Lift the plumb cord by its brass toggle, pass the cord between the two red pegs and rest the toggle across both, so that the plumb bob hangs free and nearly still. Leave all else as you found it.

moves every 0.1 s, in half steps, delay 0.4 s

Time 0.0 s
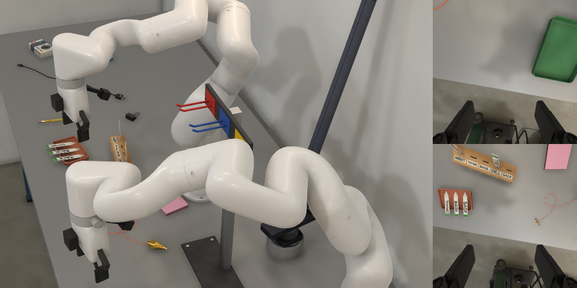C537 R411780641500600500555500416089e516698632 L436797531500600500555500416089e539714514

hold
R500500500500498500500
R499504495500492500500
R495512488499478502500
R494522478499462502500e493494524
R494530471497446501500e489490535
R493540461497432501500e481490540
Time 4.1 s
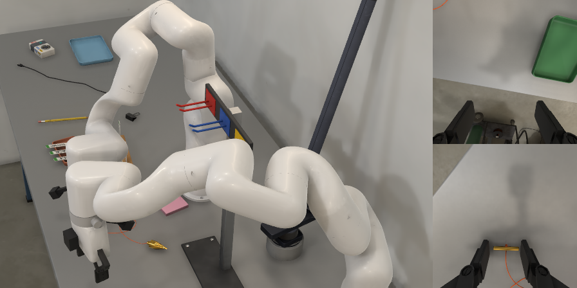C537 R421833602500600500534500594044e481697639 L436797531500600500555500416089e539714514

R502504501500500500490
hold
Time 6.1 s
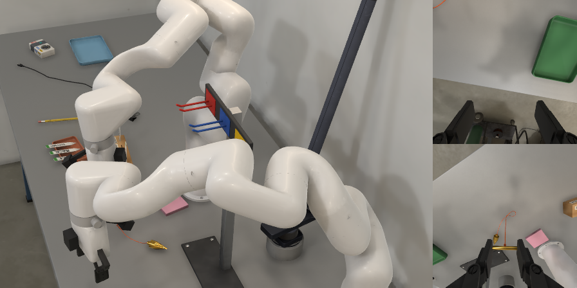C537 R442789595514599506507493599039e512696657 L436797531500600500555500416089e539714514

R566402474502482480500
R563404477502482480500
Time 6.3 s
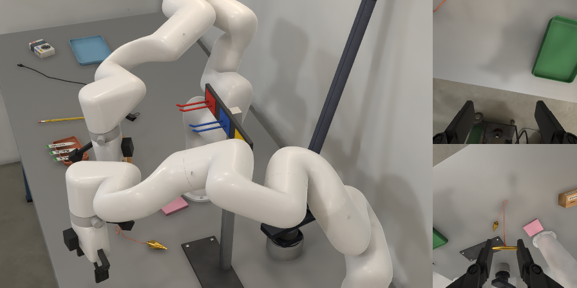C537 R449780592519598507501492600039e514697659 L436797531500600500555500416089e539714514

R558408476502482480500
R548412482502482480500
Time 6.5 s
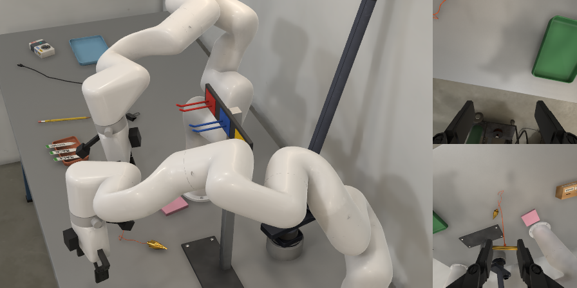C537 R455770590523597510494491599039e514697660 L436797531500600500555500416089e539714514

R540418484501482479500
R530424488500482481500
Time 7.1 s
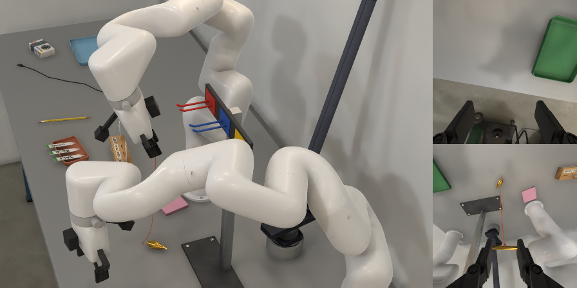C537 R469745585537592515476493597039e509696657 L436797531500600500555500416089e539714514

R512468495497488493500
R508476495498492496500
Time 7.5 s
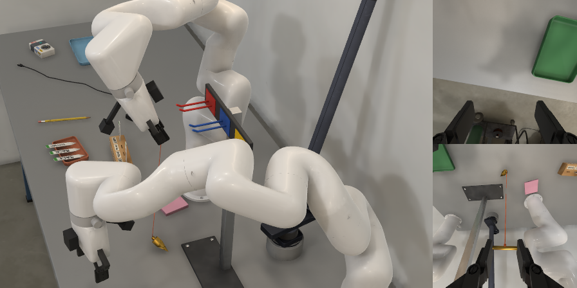C537 R473736583542589517466498594039e506695654 L436797531500600500555500416089e539714514

R504490500
R503492499
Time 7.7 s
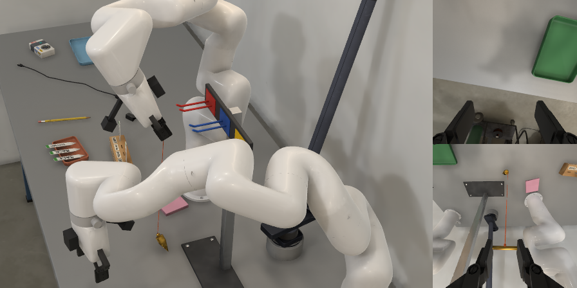C537 R474733583543589518463499593039e505695653 L436797531500600500555500416089e539714514

R500494500
R498494499
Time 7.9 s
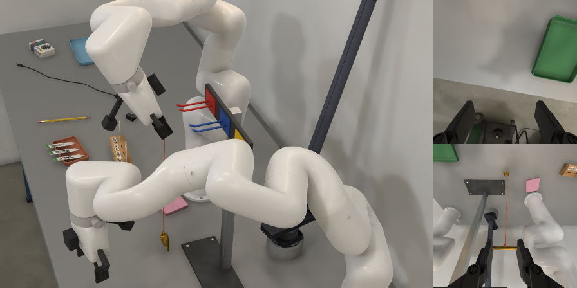C537 R474732583543588518461500592039e505695653 L436797531500600500555500416089e539714514

R498492499
R498490499
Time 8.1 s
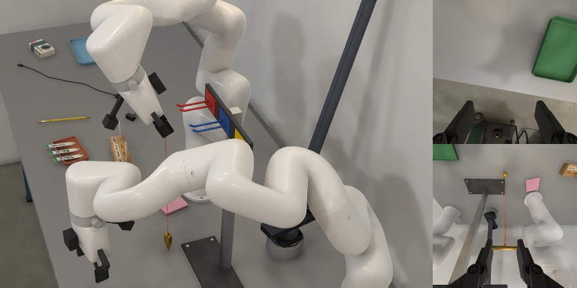C537 R475731583543588518461500592039e505695653 L436797531500600500555500416089e539714514

R497490498
R492490498
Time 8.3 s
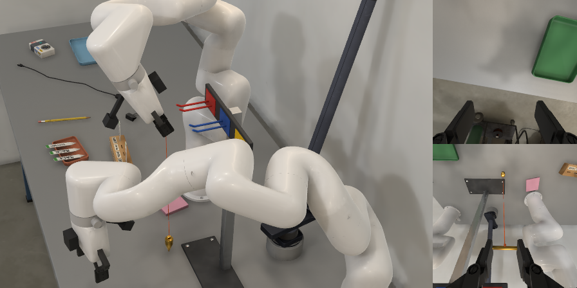C537 R475731583543588518461500592039e504695653 L436797531500600500555500416089e539714514

R489490496
R490486494498500503500
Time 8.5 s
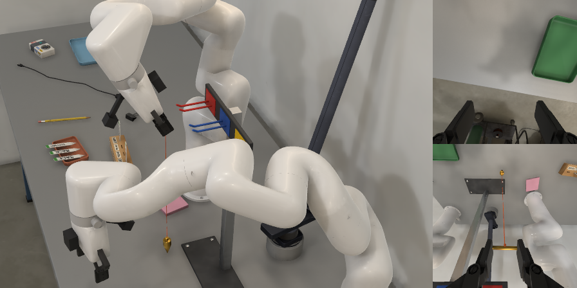C537 R474730582543588518461500592039e504695652 L436797531500600500555500416089e539714514

R492480490495500509500
R494470487494500515500
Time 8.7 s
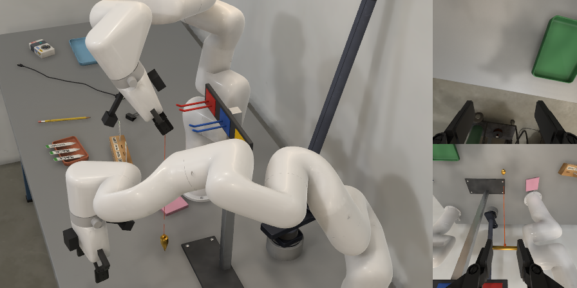C537 R474729582543588518461500592039e504695652 L436797531500600500555500416089e539714514

R495462485491500520500
R496454484491500523500
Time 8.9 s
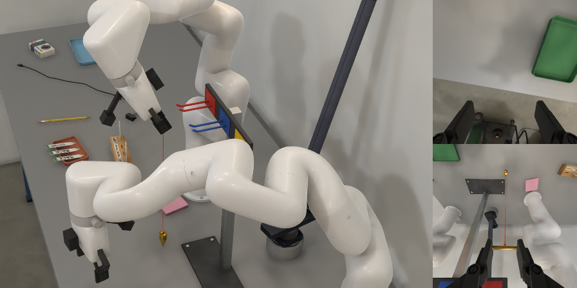C537 R473728582543589518461500592039e503695651 L436797531500600500555500416089e539714514

R496448484490500524500
R497446482491500523500
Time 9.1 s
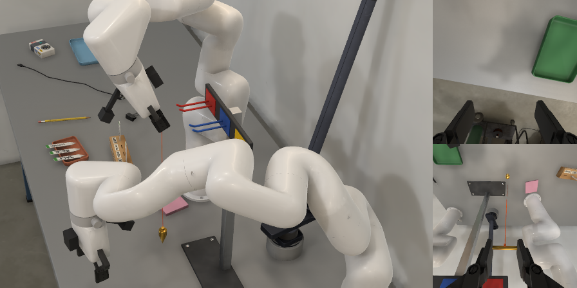C537 R472726581539591516462500592039e503695651 L436797531500600500555500416089e539714514

R496448484491500523500
R498454485491500523500
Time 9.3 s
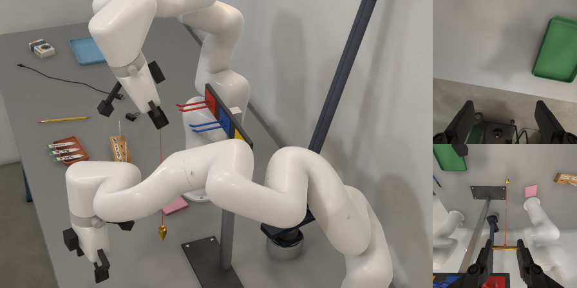C537 R471721579532594513462500592039e504695651 L436797531500600500555500416089e539714514

R499460486491500523500
R504468486491500523500
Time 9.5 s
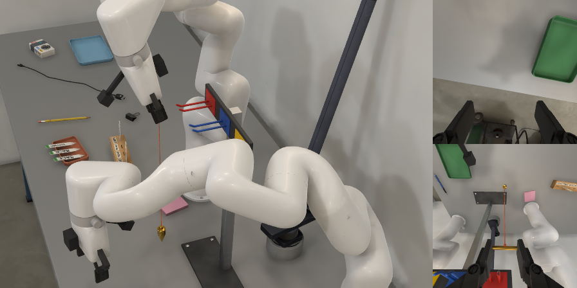C537 R471716577525596510461500592039e504695651 L436797531500600500555500416089e539714514

R505474487489500522500
R508484491491498520500
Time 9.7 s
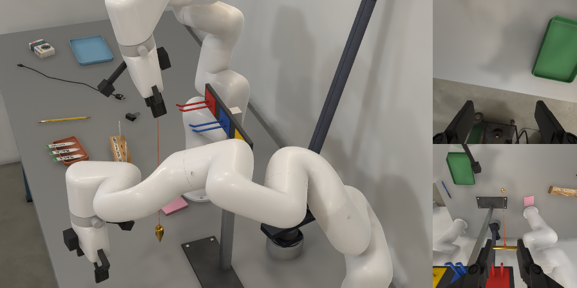C537 R471712576517598507462500592039e504695651 L436797531500600500555500416089e539714514

R504490493494500515500
R502496497498500508500
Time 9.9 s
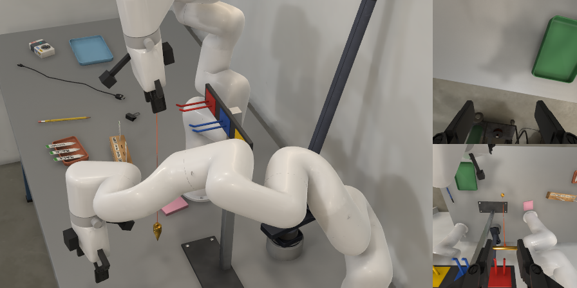C537 R471708574509600504462500592039e505695651 L436797531500600500555500416089e539714514

hold
hold
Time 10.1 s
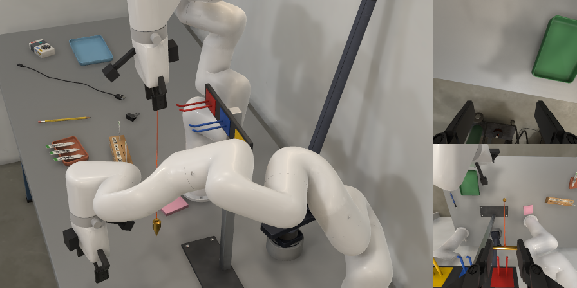C537 R472706574503600501461500592039e506695653 L436797531500600500555500416089e539714514

hold
hold
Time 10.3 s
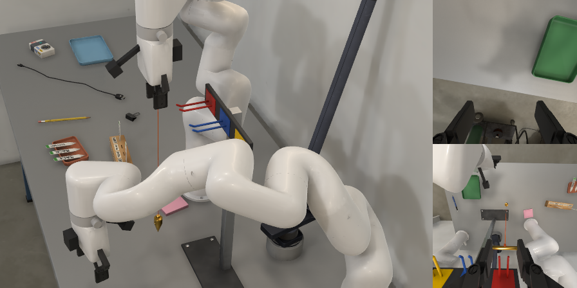C537 R472706573500600500461500592039e507695654 L436797531500600500555500416089e539714514

hold
hold
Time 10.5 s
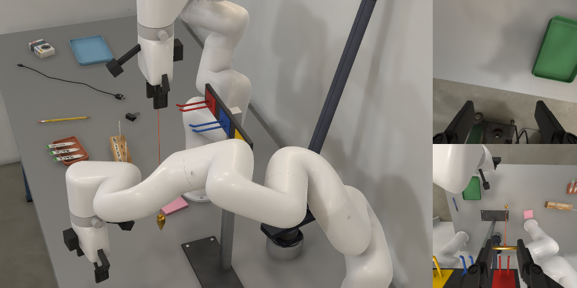C537 R472706573500600500461500592039e507695654 L436797531500600500555500416089e539714514

hold
hold
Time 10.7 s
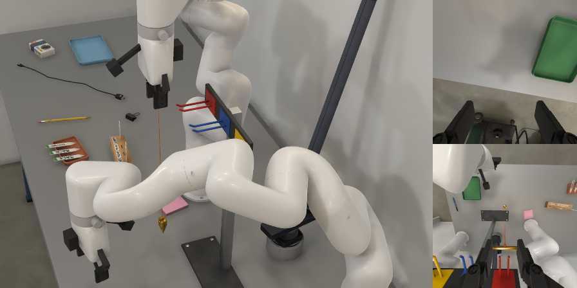C537 R472706573500600500461500592039e507695654 L436797531500600500555500416089e539714514

hold
hold
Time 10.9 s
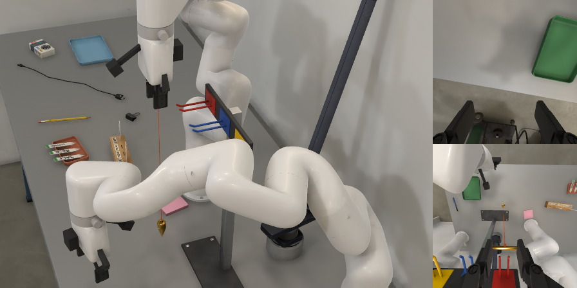C537 R472706573500600500461500592039e507695654 L436797531500600500555500416089e539714514

hold
hold
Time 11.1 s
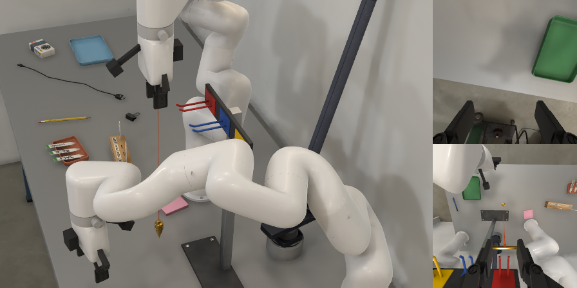C537 R472706573500600500461500592039e507695654 L436797531500600500555500416089e539714514

hold
hold
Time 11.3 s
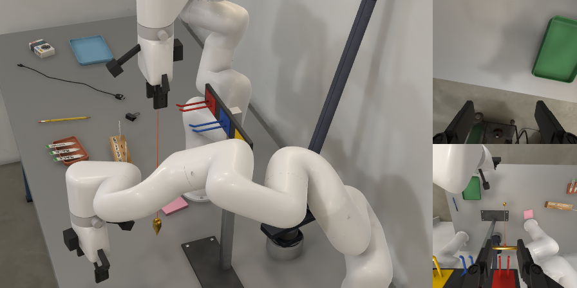C537 R472706573500600500461500592039e507695654 L436797531500600500555500416089e539714514

hold
hold
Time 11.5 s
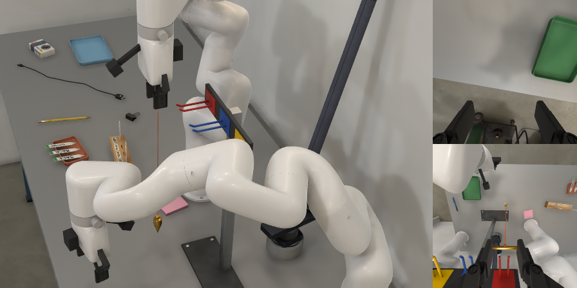C537 R472706573500600500461500592039e507695654 L436797531500600500555500416089e539714514

hold
hold
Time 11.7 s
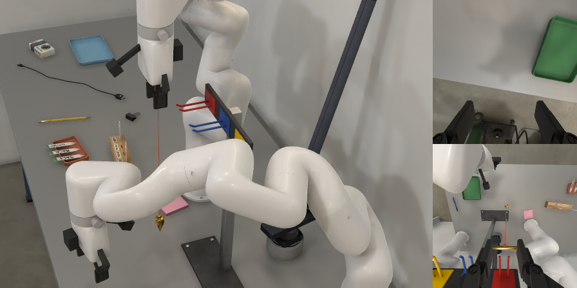C537 R472706573500600500461500592039e507695654 L436797531500600500555500416089e539714514

hold
hold
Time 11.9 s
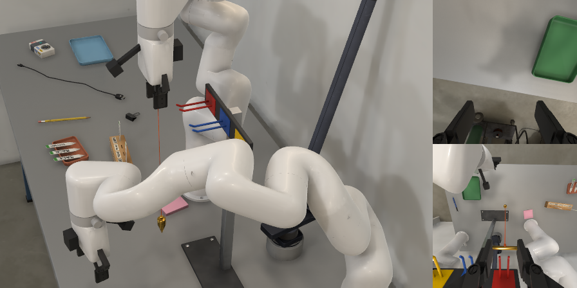C537 R472706573500600500461500592039e507695654 L436797531500600500555500416089e539714514

hold
hold
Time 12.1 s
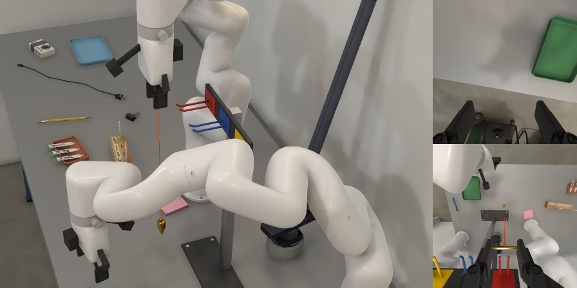C537 R472706573500600500461500592039e507695654 L436797531500600500555500416089e539714514

hold
hold
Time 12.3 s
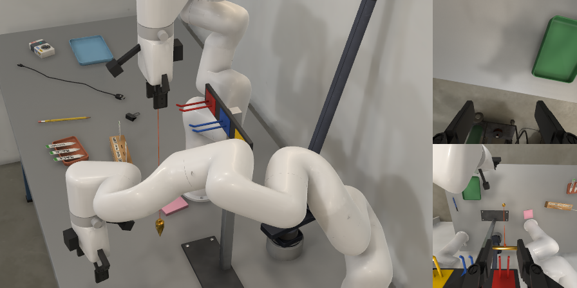C537 R472706573500600500461500592039e507695654 L436797531500600500555500416089e539714514

hold
hold
